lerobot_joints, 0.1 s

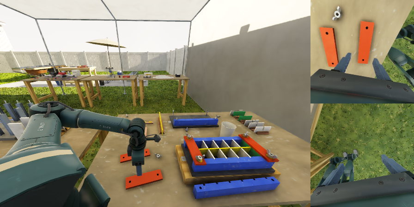R joints 142 93 -128 131 -83 101 -139, 299 -366 217, 0 0 -100, -2 -100 0, 110. L joints 99 80 -113 132 -98 79 6, 313 312 100, -1 0 -100, -72 -70 1, 65. Torso joints 457. Base. Head 38 24. Camera 102 57 556, 72 56 -41, 61 -79 0
{"right_j1.pos": 142.2, "right_j2.pos": 92.8, "right_j3.pos": -128.5, "right_j4.pos": 131.1, "right_j5.pos": -82.6, "right_j6.pos": 101.4, "right_j7.pos": -139.2, "right_grip.pos": 100, "left_j1.pos": 98.9, "left_j2.pos": 80.2, "left_j3.pos": -113.2, "left_j4.pos": 132.0, "left_j5.pos": -98.1, "left_j6.pos": 78.9, "left_j7.pos": 6.4, "left_grip.pos": 59, "t1.pos": 456.6, "forward.pos": 0.0, "left.pos": 0.0, "turn_left.pos": 0.0, "pan.pos": 37.9, "tilt.pos": 24.0}

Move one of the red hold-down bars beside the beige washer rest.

{"right_j1.pos": 142.1, "right_j2.pos": 92.9, "right_j3.pos": -128.5, "right_j4.pos": 131.1, "right_j5.pos": -82.6, "right_j6.pos": 101.4, "right_j7.pos": -139.2, "right_grip.pos": 100, "left_j1.pos": 94.5, "left_j2.pos": 73.6, "left_j3.pos": -117.7, "left_j4.pos": 129.9, "left_j5.pos": -104.5, "left_j6.pos": 71.7, "left_j7.pos": 18.1, "left_grip.pos": 59, "t1.pos": 457.1, "forward.pos": 0.0, "left.pos": 0.0, "turn_left.pos": 0.0, "pan.pos": 37.7, "tilt.pos": 24.0}
